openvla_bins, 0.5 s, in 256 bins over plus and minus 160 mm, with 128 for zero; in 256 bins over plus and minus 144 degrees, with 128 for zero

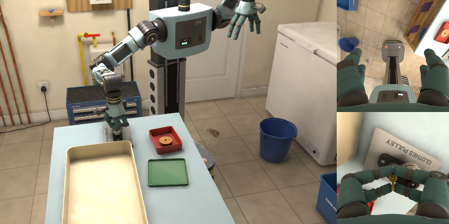R -220 72 1422, 0 86 52, -61 -41 68, 0, tips 19 -7 108, 19 8 108, -19 7 108, -19 -7 108. L 320 -335 1408, 0 86 52, -83 29 -48, 112, tips 19 66 131, 19 -66 131, -19 -66 131, -19 66 131. Base. Camera 859, 0 -86 -52

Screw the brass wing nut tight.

128 128 128 128 123 125 30 128 116 131 128 142 132 128 142 133 128 113 133 128 128 128 128 128 128 255 128 128 128 128 128 128 128 128 128 128 128 128 128 128 128
